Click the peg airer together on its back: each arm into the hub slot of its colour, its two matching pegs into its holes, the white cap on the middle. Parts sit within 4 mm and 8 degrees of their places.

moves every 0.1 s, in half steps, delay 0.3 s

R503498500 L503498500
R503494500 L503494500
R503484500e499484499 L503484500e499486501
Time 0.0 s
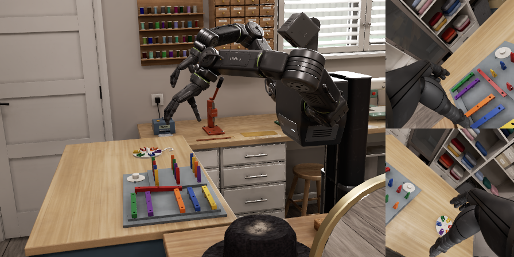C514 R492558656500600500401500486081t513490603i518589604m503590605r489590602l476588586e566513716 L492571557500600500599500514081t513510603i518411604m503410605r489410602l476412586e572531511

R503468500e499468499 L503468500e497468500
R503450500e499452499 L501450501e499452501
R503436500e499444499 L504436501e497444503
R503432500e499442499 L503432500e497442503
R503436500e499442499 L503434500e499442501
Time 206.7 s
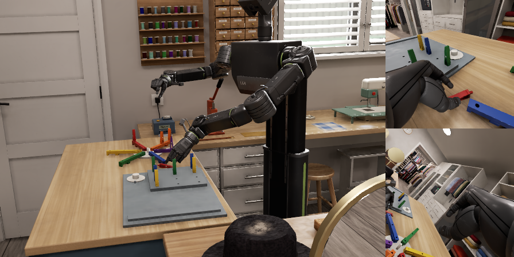C514 R456579732479571433479429432012t513522604i512557606m505537562r492534555l482532550e534560810 L471634640439577517528501596012t513478604i513444606m505464563r492466555l482467550e561577612

hold
L503500500
hold
hold
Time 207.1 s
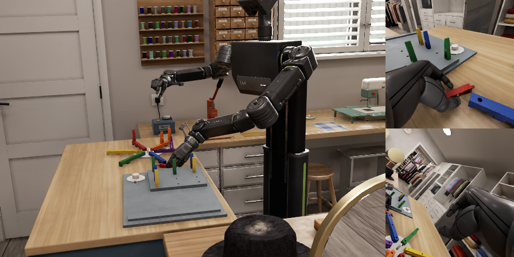C514 R456579732479571433479429432012t513522604i512557606m505537562r492534555l482532550e534560810 L472637640439577517528501596012t513478604i513444606m505464563r492466555l482467550e563580614

L501500501t500495500i501506500
hold
L501502501i501507500
L503502500t499495500i500507500e506512505
Li500506500
Lt499497500i500504499
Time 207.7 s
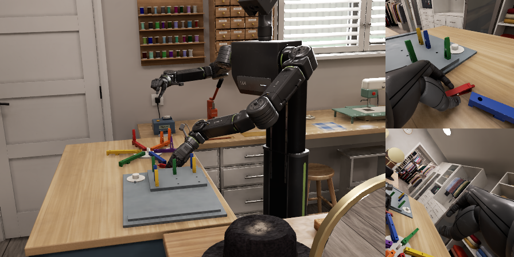C514 R456579732479571433479429432012t513522604i512557606m505537562r492534555l482532550e534560810 L472638640439577517528501596007t513475605i513448606m505464563r492466555l482467550e563581614

Lt499495498i501507497m500500499
Lt500491497i502510496m500500498r500500498l501500498e506512505
L503500500t500487495i503513495m500500497
L503496500m500500497r500500497
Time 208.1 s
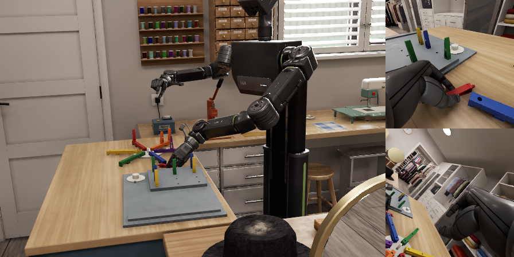C514 R456579732479571433480429432012t513522604i512557606m505537562r492534555l482532550e534560810 L472638640439577517528501596003t514473605i513452606m505464563r492466555l482467550e564582614

L501490499m500500497l501500498
L503480500t500492498i500509497m500500497r500500498
L503454500499502499500t501495499i499506498r500500498l500500498
L503428497497506495500i499507498m500500498r500500498l500500498
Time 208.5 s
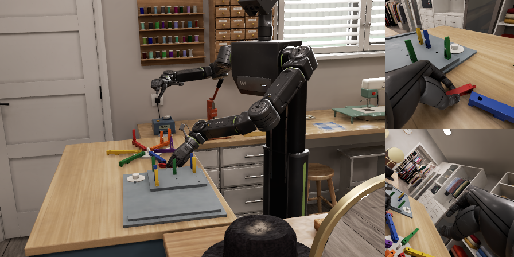C514 R456579732479571433479429432012t513522604i512557606m505537562r492534555l482532550e534560810 L472638640439577517528501596002t514472604i515453606m505463560r492466553l482467548e565583615

L501404493495518485500r500499498e488434457
L502396486490530472500l500499499e480408447
L503406481482544460500t502492498e476392449
L504424477475556450500t502491497i501509497m500499499r500499499l500499499e475394459
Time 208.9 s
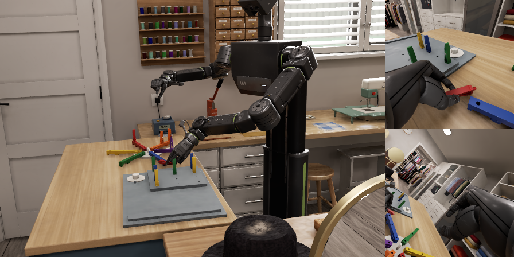C514 R456579732479571433480429432012t513522604i512557606m505537562r492534555l482532550e534560810 L472630640441578517530501596003t513473604i514452606m505463556r492466551l482467546e564579611

L504450474466564445500t502490497i502510496m500499498e473406476
L503470476462568444500t501489497i502511496r500499498l500499498e471418490
L504486477456568447500t501488496i502512495m500500498e468426503
L506494478451570450500t501489497i501511496
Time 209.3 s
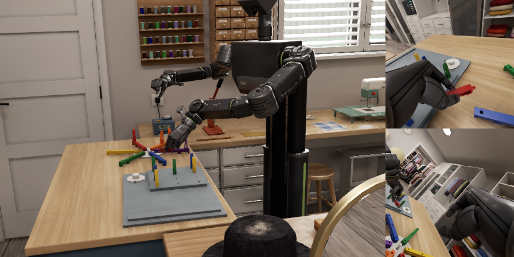C514 R456579732479571433479429432012t513522604i512557606m505537562r492534555l482532550e534560810 L472617637463591520551502586003t514473604i513453606m505463555r492465549l482466545e561563604

L507496477445570456500t501488496i502512495r499499499
L509498478440570462500t501489497i502510496
L510498480437570468500t500493498i501507498
L512500481435568474500t500494498i500506498m500500501r500501501l500501501
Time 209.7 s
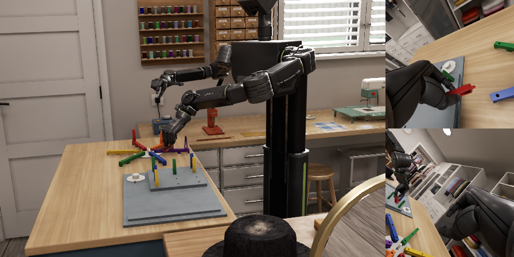C514 R456579732479571433479429432012t513522604i512557606m505537562r492534555l482532550e534560810 L473615634493599507577501564003t514473604i513453606m506462553r492464548l482465543e557554604

L515502481431568481500m500500502
L515502481430568488500i501507498r500501502l501501502
L517504481430568494500m500500502
L517504481433566499500e512500487
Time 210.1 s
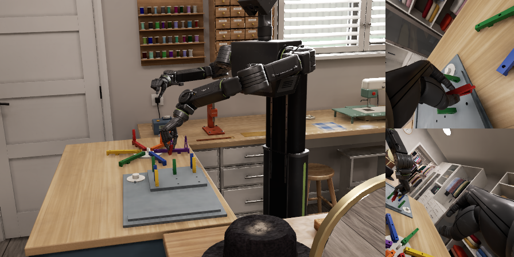C514 R456579732479571433479429432012t513522604i512557606m505537562r492534555l482532550e534560810 L475615629508596473596501530003t514473604i513452606m506463553r491464547l482465543e553547606

L517506481439560505500e527528476
L515506484449552508500e538548470
L512514487464538508500e535552475
L510522492476524506500t501493498i501508497e525546487
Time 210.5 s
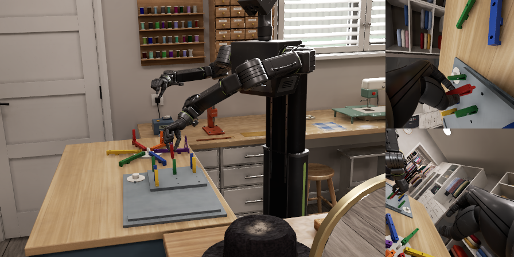C514 R456579732479571433479429432012t513522604i512557606m505537562r492534555l482532550e534560810 L477615624491575435599500487003t514473604i513452606m506463556r491465549l482466545e554545605

L507526495t501494499i501506498e514538496
L504522498e511534499
L503514500
L503506500
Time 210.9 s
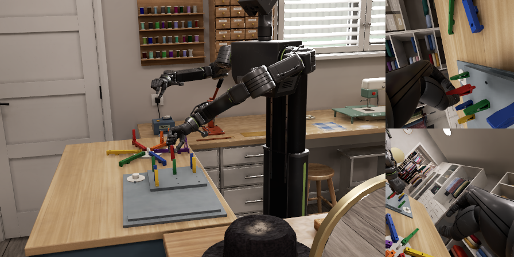C514 R456579732479571433480429432012t513522604i512557606m505537562r492534555l482532550e534560810 L477617622474560425594499467003t514473604i513453606m506463556r491465549l482466545e559553602

hold
hold
hold
L501506501499502501500
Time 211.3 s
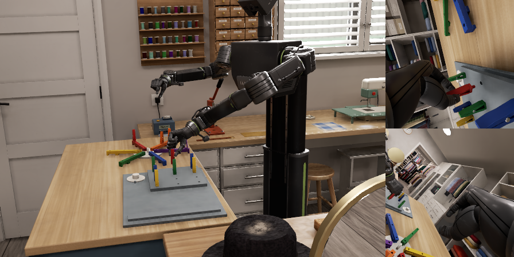C514 R456579732479571433479429432012t513522604i512557606m505537562r492534555l482532550e534560810 L477619622473559424594499466003t514473605i513453606m506463556r491465549l482466545e559555602

L503512503499504501500
L503520503
L503524503500504500500e503524505
L503526503e509534505
L503524500e509534505
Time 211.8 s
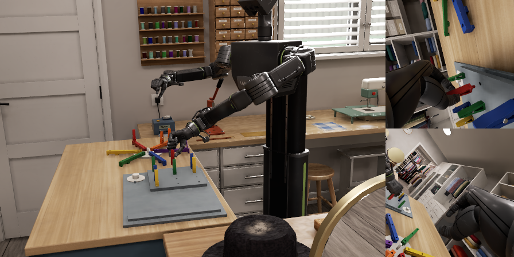C514 R456579732479571433479429432012t513522604i512557606m505537562r492534555l482532550e534560810 L477621622472559424594500465003t514473605i513453606m506463556r491465549l482466545e560557602

Le507524504
hold
L503502500
hold
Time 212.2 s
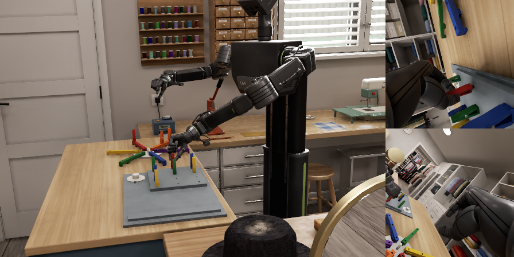C514 R456579732479571433479429432012t513522604i512557606m505537562r492534555l482532550e534560810 L477625622471559424593499464003t514473605i513453606m506463556r491465549l482466545e561561603

hold
hold
L503496500t500497499i500503499
Lt500499500i500500501
